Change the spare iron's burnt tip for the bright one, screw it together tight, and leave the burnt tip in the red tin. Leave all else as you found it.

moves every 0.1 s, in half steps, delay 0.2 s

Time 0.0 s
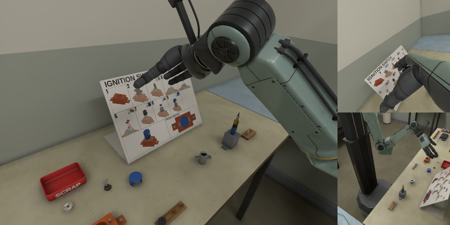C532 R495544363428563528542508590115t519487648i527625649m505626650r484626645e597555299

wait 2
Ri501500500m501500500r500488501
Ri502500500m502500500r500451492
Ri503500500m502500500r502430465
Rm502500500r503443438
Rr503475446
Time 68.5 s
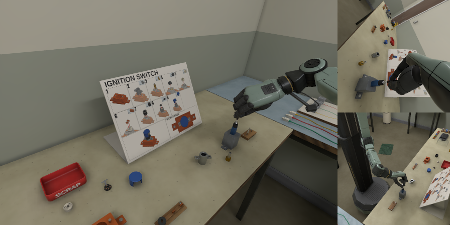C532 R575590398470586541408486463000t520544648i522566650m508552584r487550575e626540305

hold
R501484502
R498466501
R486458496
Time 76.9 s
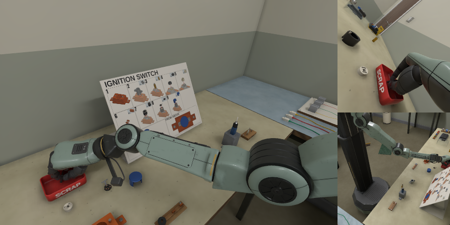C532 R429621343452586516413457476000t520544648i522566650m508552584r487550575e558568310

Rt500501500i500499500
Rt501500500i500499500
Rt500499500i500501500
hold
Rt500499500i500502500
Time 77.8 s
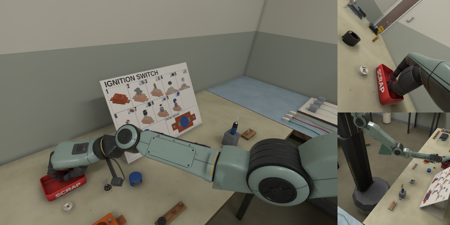C532 R429621343452586516413457476000t520542648i522569650m508552584r487550575e558568310

Rt500498500
Rm500500502
hold
hold
R500500500t500499501
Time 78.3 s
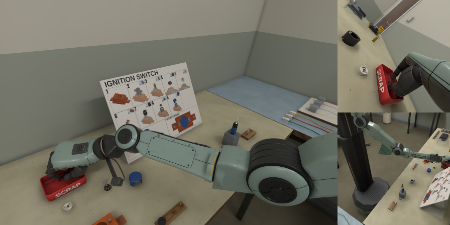C532 R429621343452586516413457476004t520540648i521573650m508552588r487549579e558568310

R500492500e498490501
R500482500e498480501
R500472500m500500501e500470500
R500464500r500500501e500462500
R500454500m500500501e500460500
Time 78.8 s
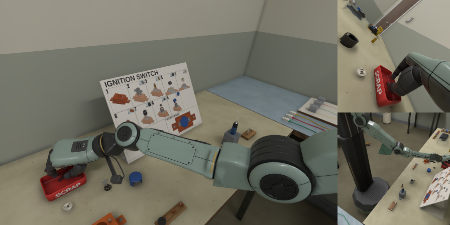C532 R429618343452586516413457476005t519539649i521573650m508552588r487549579e558566311

R500448500e502462499
R502450499m500500501e502462499
R502454499e500458500
R500458500e500456500
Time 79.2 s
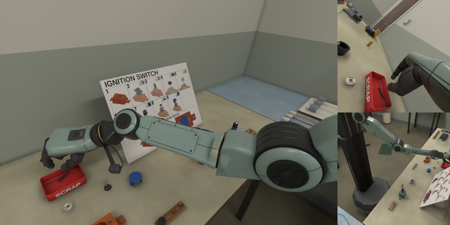C532 R429608343452586516413456476005t519539649i521573650m508552589r487549579e558558310

R500460500e498458501
R500458500e500458500
R500458500e500458500
R500460500e500458500
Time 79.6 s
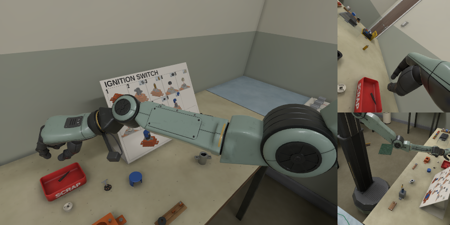C532 R429598343452586516413457476005t519539649i521573650m508552590r487549579e559548310

R500460500e500460500
R500460500e500460500
R500458500e500460500
R500460500e500460500
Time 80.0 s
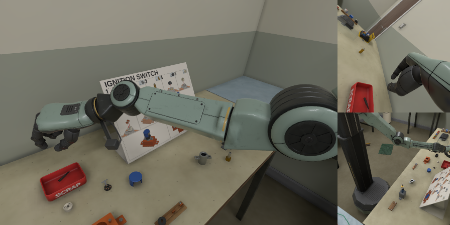C532 R429589343452586516413457476005t519539649i521573650m508552590r487549579e559539310

R500460500e500460500
R500460500e500460500
R500460500e500460500
R502462499e500460500
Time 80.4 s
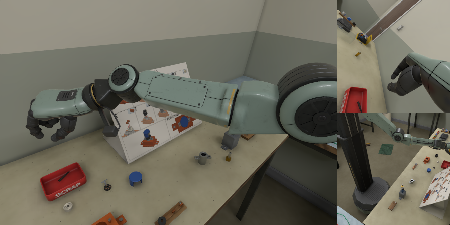C532 R429580343452586516413457476005t519539649i521573650m508552590r487549579e559530310

R502462499e500458500
R500458500e500456500
R500456500e498456501
R500458500e498456501
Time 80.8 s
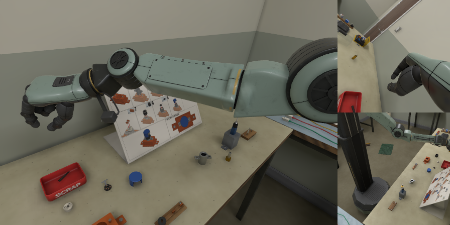C532 R429571343452586516413457476005t519539649i521573650m508552590r487549579e559521310

R500466500e498456501
R500472500e498458501
R500480500e498474501
Re500490500
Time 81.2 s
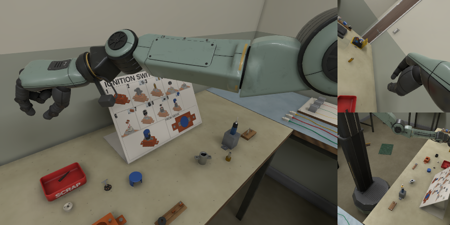C532 R429563343452586516413457476005t519539649i521573650m508552590r487549579e558511310

hold
hold
R517496508
R535492515t500499500i500502500
R556490524502502499500
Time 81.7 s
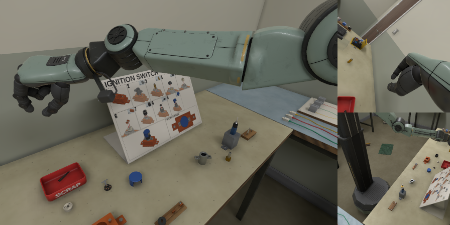C532 R429561343452586516413457476005t519539649i521573650m508552590r487549579e558508310

R571486530504502499500
R584488535
R590486539504502499500
R594490540503502497500
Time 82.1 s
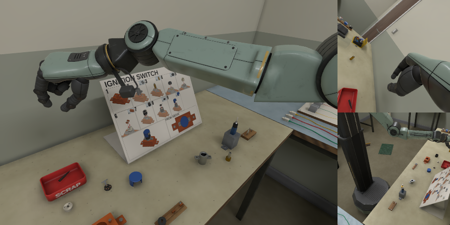C532 R440559348453586518413457476006t519538649i521575650m508552590r487549579e569518309

R596490540503502497500
R597490541503502497500
R597492541503502497500
R597494541503502497500
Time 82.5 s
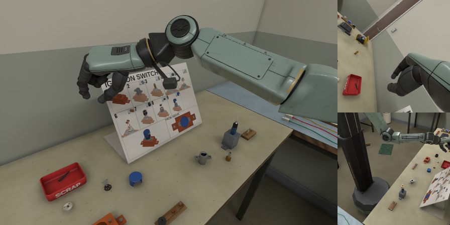C532 R461556356454586521412459476007t519538649i521575650m508552590r487549579e584528308

R597494541505502496500
R595496542505502496500
R597498541503502497500
R597498541503502495500
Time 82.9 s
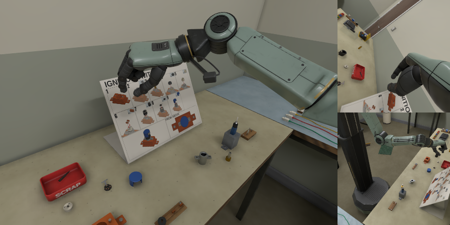C532 R482555365455586525411461476007t519538649i521575650m508552590r487549579e597534307

R597500541505502495500
R595502542505502496500
R597504541503502497500
R597506541503502495500
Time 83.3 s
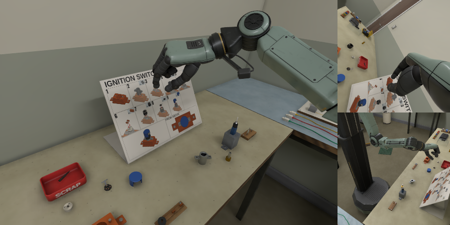C532 R504554374458586528410463476007t519538649i521575650m508552590r487549579e607537305

R597508541505502495500
R595510542505502495500
R595514542505504495500
R594516540505504495500
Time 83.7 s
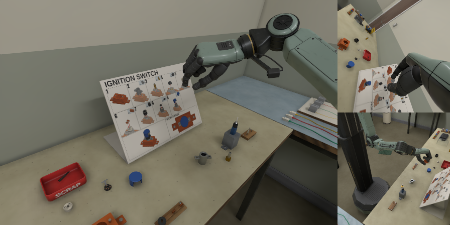C532 R526555383460586532409466477007t519538649i521575650m508552590r487549579e615539304

R594518540505502495500
R595522542505502495500
R595526542505504495500
R592530541505502495500
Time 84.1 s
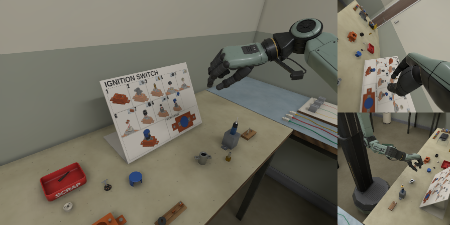C532 R547558391463586536408470477007t519538649i521575650m508552590r487549579e620539304

R590536539504502493500
R588542540502504493500
R585548536502504493500
R581556536504504493500
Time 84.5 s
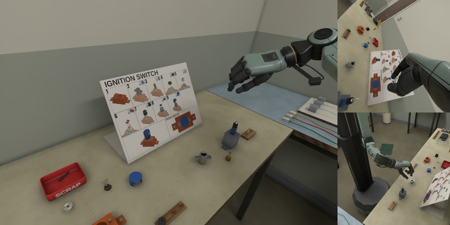C532 R568565400467586539406474478007t519538649i521575650m508552590r487549579e625539305

R576564533504504493500
R568572529504502493500
R559580525504502493500
R547588518504504493500
